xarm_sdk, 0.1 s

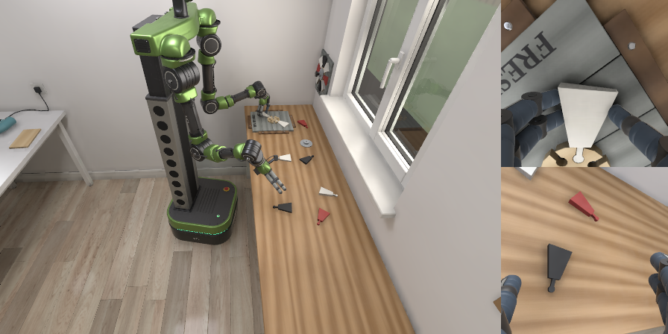R 548 -396 155, 66 -25 -71, 27 -81 53, 126, tips 0 -75 146, 12 74 147, -12 74 147. L 387 432 32, 0 0 -100, 50 87 0, 44, tips 0 33 145, 12 -31 147, -12 -26 147. Base. Camera 546 -1305 1092, -10 73 -67, 99 15 1
right.set_servo_cartesian([547.8, -396.1, 155.5, 143.3, -27.9, 37.5])
right.set_gripper_position(850)
right.move_thumb(0.0, -74.9, 145.6)
right.move_index(11.5, 73.7, 146.7)
right.move_middle(-11.5, 73.7, 146.7)
left.set_servo_cartesian([387.0, 431.7, 31.6, -179.7, -0.1, 150.0])
left.set_gripper_position(299)
left.move_thumb(0.0, 32.7, 145.4)
left.move_index(11.5, -31.1, 147.0)
left.move_middle(-11.5, -26.5, 146.8)
base.move(0.0, 0.0, 0.0)

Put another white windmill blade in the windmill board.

right.set_servo_cartesian([547.9, -396.1, 155.3, 143.3, -27.9, 37.5])
right.move_index(11.5, 73.6, 146.8)
right.move_middle(-11.5, 73.6, 146.8)
left.set_servo_cartesian([387.0, 431.7, 31.3, -179.7, 0.0, 150.0])
left.set_gripper_position(333)
left.move_thumb(0.0, 35.7, 145.4)
left.move_index(11.5, -34.1, 147.0)
left.move_middle(-11.5, -29.4, 146.8)
base.move(-0.1, -0.2, 0.0)
